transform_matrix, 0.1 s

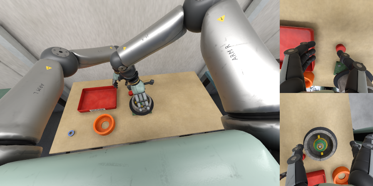R 437 -79 218, -13 -35 -93, -99 10 10, 126, tips 0 -76 145, 23 101 131, 0 74 147, -23 101 131. L 648 81 113, 0 2 -100, 0 -100 -2, 60, tips 0 39 145, 23 -38 146, 0 -38 147, -23 -38 146. Base. Head -7 56. Camera 127 -9 739, 55 -7 -83, -13 -99 0
right matrix: -0.061 -0.990 -0.129 0.437 -0.929 0.103 -0.355 -0.079 0.365 0.098 -0.926 0.218; gripper: 0.126; thumb: 0.000 -0.076 0.145; index: 0.023 0.101 0.131; middle: 0.000 0.074 0.147; ring: -0.023 0.101 0.131
left matrix: 1.000 -0.001 0.004 0.648 -0.001 -1.000 0.024 0.081 0.004 -0.024 -1.000 0.113; gripper: 0.060; thumb: 0.000 0.039 0.145; index: 0.023 -0.038 0.146; middle: 0.000 -0.038 0.147; ring: -0.023 -0.038 0.146
base: 0.000 0.000 0.000
head: -0.130 0.979

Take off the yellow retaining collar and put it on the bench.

right matrix: -0.049 -0.996 -0.068 0.453 -0.904 0.073 -0.421 -0.092 0.425 0.041 -0.904 0.227; thumb: 0.000 -0.075 0.145; index: 0.023 0.103 0.129; ring: -0.023 0.103 0.129
left matrix: 1.000 -0.001 0.004 0.648 -0.001 -1.000 0.026 0.081 0.004 -0.026 -1.000 0.113; thumb: 0.000 0.040 0.145; index: 0.023 -0.039 0.147
head: -0.132 0.977
